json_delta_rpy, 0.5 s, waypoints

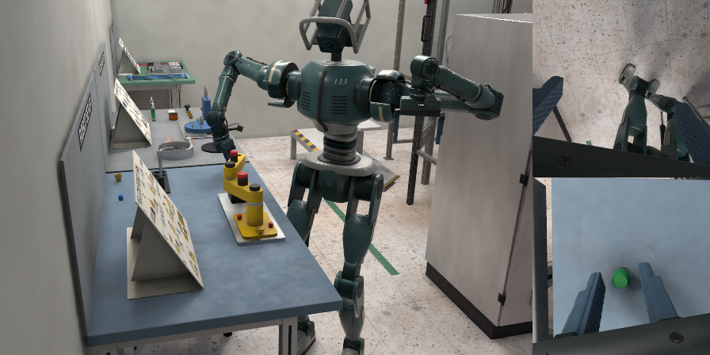R 96 -426 883, -27 16 -95, 50 87 0, 35. L 311 390 1168, 0 0 -100, 34 -94 0, 110. Base. Camera 1828 779 1608, -80 -48 -35, -51 86 0

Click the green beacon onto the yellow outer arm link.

{"right": {"position": {"x": -2.1, "y": 1.4, "z": -7.4}, "rotation": {"roll": -0.1, "pitch": -0.1, "yaw": 0.0}}, "left": {"position": {"x": 0.2, "y": -0.1, "z": 0.1}}, "base": {"forward": 0.1, "left": 0.1, "turn_left": 0.0}}
